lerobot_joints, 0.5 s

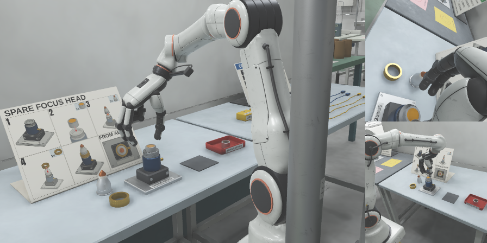R joints 21 13 94 11 90 -127, 578 -54 158, 0 -1 -100, 36 93 -1, 59, tips 21 26 177, 34 106 178, 9 107 178, -14 57 94, -30 56 84. Torso joints 433. Base. Camera -292 634 543, 68 -67 -30, -71 -70 -5
{"j1.pos": 20.6, "j2.pos": 13.4, "j3.pos": 94.3, "j4.pos": 11.4, "j5.pos": 90.2, "j6.pos": -127.4, "grip.pos": 43, "thumb_x.pos": 21.3, "thumb_y.pos": 26.1, "thumb_z.pos": 176.7, "index_x.pos": 33.8, "index_y.pos": 106.4, "index_z.pos": 177.9, "middle_x.pos": 9.0, "middle_y.pos": 106.8, "middle_z.pos": 177.6, "ring_x.pos": -14.0, "ring_y.pos": 57.1, "ring_z.pos": 93.7, "little_x.pos": -30.3, "little_y.pos": 55.7, "little_z.pos": 84.2, "t1.pos": 432.6, "forward.pos": 0.0, "left.pos": 0.0, "turn_left.pos": 0.0}

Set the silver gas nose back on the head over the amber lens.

{"j1.pos": 8.7, "j2.pos": 20.4, "j3.pos": 85.0, "j4.pos": 10.6, "j5.pos": 91.7, "j6.pos": -125.2, "grip.pos": 43, "thumb_x.pos": 21.6, "thumb_y.pos": 26.5, "thumb_z.pos": 176.7, "index_x.pos": 33.8, "index_y.pos": 106.6, "index_z.pos": 177.9, "middle_x.pos": 9.1, "middle_y.pos": 106.8, "middle_z.pos": 177.6, "ring_x.pos": -14.1, "ring_y.pos": 57.2, "ring_z.pos": 93.6, "little_x.pos": -29.9, "little_y.pos": 55.3, "little_z.pos": 84.5, "t1.pos": 432.5, "forward.pos": 0.0, "left.pos": 0.0, "turn_left.pos": 0.0}
